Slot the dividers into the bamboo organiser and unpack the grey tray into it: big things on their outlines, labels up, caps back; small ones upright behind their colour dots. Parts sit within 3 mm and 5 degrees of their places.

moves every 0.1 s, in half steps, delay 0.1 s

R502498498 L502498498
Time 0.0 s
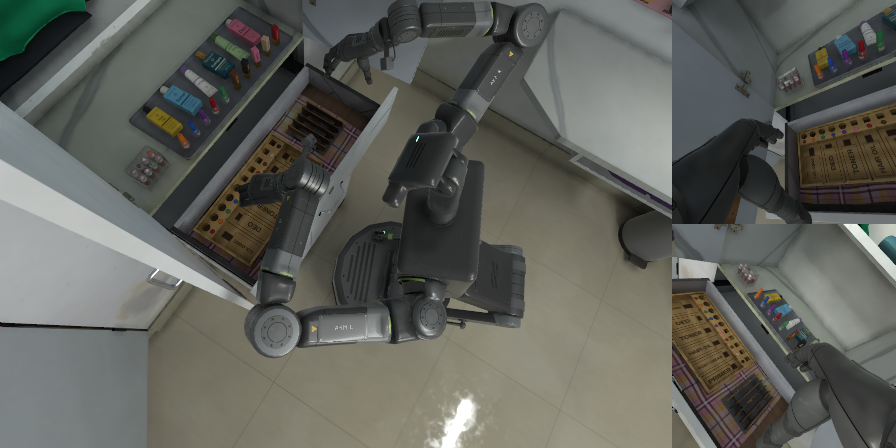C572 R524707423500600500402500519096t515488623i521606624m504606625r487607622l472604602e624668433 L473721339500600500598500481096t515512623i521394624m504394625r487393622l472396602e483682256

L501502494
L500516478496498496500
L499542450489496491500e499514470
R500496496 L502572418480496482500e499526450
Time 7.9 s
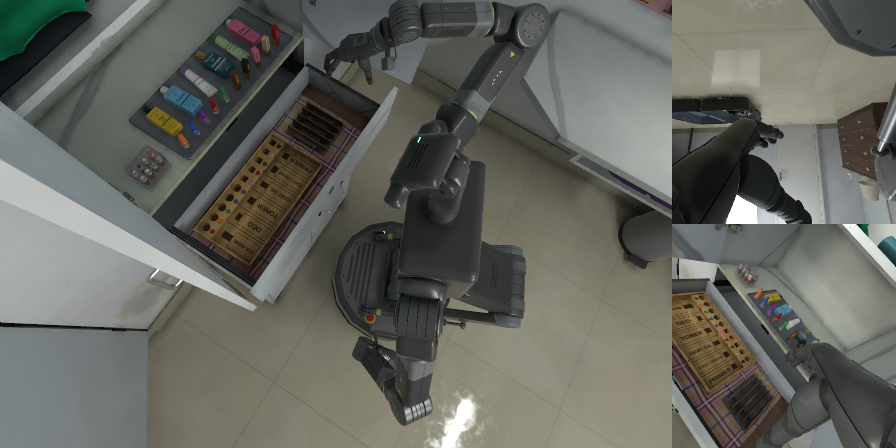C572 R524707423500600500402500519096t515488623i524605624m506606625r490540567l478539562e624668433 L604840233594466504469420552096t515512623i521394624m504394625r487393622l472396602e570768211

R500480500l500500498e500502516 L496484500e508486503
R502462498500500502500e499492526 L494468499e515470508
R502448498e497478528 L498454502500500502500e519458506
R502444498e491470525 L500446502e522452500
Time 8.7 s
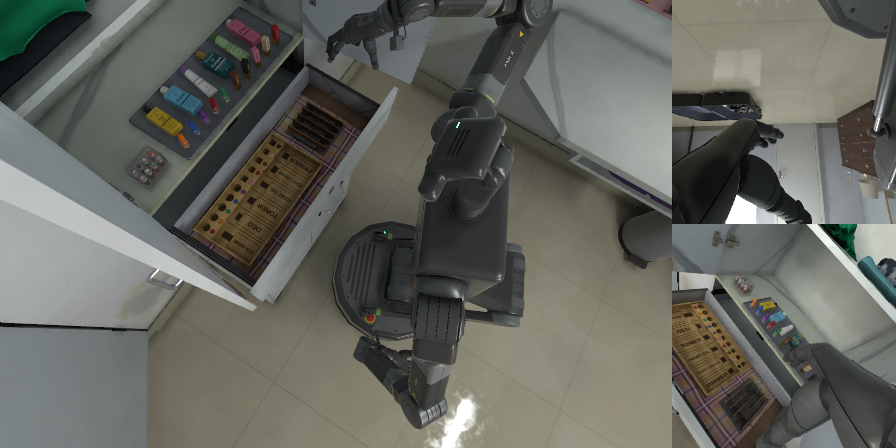C572 R525689422499600500402499519096t515488623i524605624m506606625r490540566l478539560e622659441 L603824234595468504470420552096t515512623i521394624m504394625r487393622l472396602e576753212

R496462500e492468515 L502458498e515462510
R494468501e490470515 L502464500500500498500e515466516
R494482501500500498500e490480515 L502476500e510476517
R494494499e491496511 L502488500500500498500e509490511
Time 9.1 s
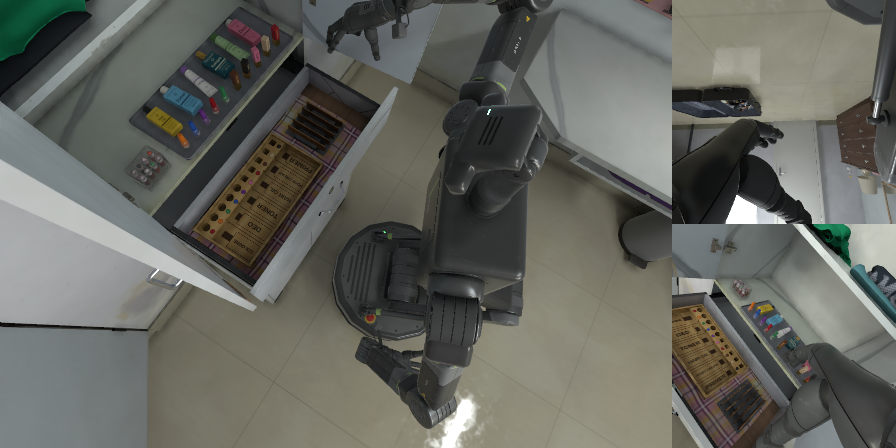C572 R524683423499600500402499519096t515488623i524605624m506606625r490540566l478539560e620653444 L604817233594466504469420552096t515512623i521394624m504394625r487393622l472396602e579746215

hold
hold
hold
hold
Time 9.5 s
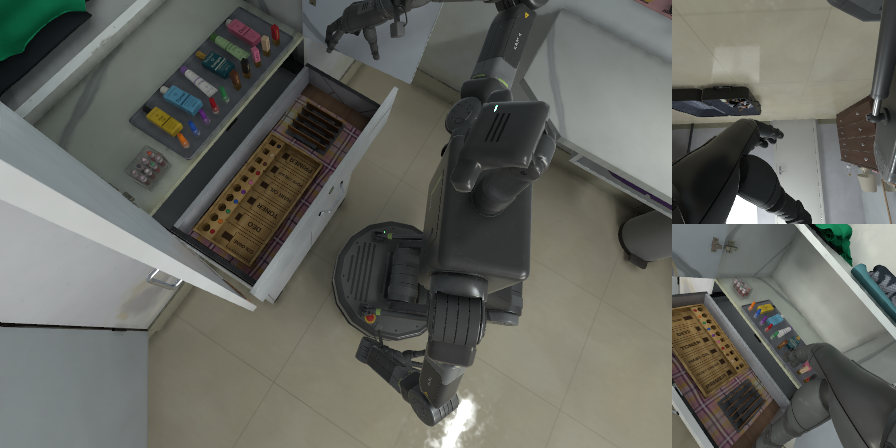C572 R524683423500600500402500519096t515488623i524605624m506606625r490540566l478539560e620654445 L604816234594466504469421552096t515512623i521394624m504394625r487393622l472396602e579746215

R498498500 B502501498
B512503493
B527506484
B540508475
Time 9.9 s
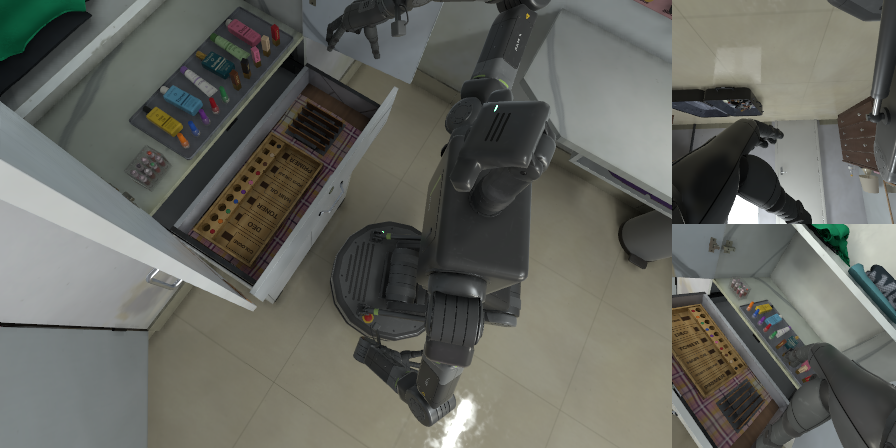C572 R524683424499600500402499520096t515488623i524605624m506606625r490540566l478539560e619654444 L600816233594466503470420553096t515512623i521394624m504394625r487393622l472396602e576746215

B550510469
B553511467
B551511468
B543509473
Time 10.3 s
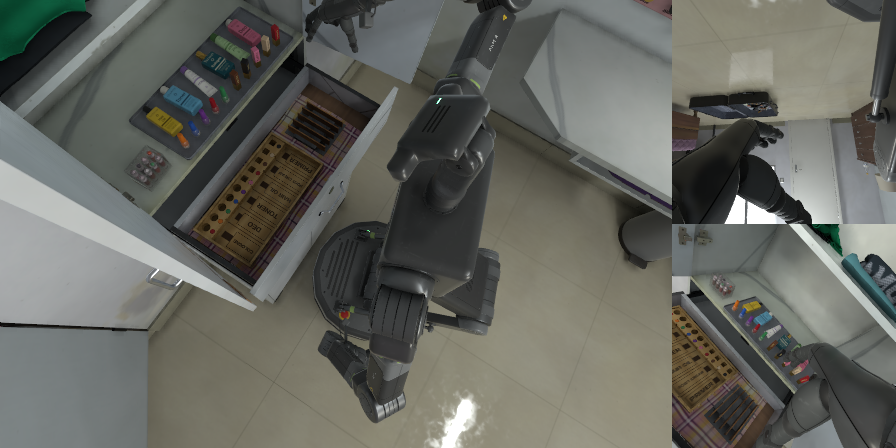C572 R508684431500600500405500530096t515488623i524605624m506606625r490540566l478539560e606654441 L565816233594466493475421556096t515512623i521394624m504394625r487393622l472396602e539746218

B532507480
B517504489
hold
hold
